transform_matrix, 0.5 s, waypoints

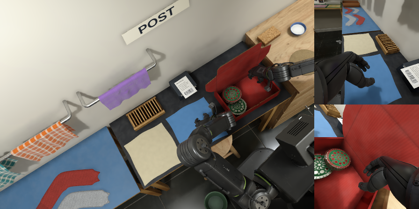R 430 -256 124, 3 1 -100, 100 9 3, 27, tips 13 19 104, 18 59 105, 3 59 105, -11 60 102, -23 61 92. L 476 84 156, 56 -32 -77, -16 -95 28, 28, tips 13 -19 105, 18 -59 106, 3 -59 106, -11 -60 102, -23 -62 92. Base. Camera 138 340 1502, 38 -10 -92, -67 -72 -19
right matrix: -0.087 0.996 0.029 0.430 0.996 0.087 0.006 -0.256 0.004 0.029 -1.000 0.124; gripper: 0.027; thumb: 0.013 0.019 0.104; index: 0.018 0.059 0.105; middle: 0.003 0.059 0.105; ring: -0.011 0.060 0.102; little: -0.023 0.061 0.092
left matrix: 0.815 -0.156 0.558 0.476 0.038 -0.947 -0.320 0.084 0.578 0.282 -0.765 0.156; gripper: 0.028; thumb: 0.013 -0.019 0.105; index: 0.018 -0.059 0.106; middle: 0.003 -0.059 0.106; ring: -0.011 -0.060 0.102; little: -0.023 -0.062 0.092
base: 0.000 0.000 0.000

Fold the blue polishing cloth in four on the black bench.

right matrix: -0.087 0.996 0.029 0.443 0.996 0.087 0.006 -0.178 0.004 0.030 -1.000 0.122
left matrix: 0.701 -0.572 0.427 0.511 -0.486 -0.820 -0.301 0.157 0.522 0.004 -0.853 0.139; gripper: 0.035; thumb: 0.013 -0.015 0.105; index: 0.018 -0.064 0.106; middle: 0.003 -0.064 0.106; ring: -0.011 -0.064 0.102; little: -0.023 -0.066 0.092
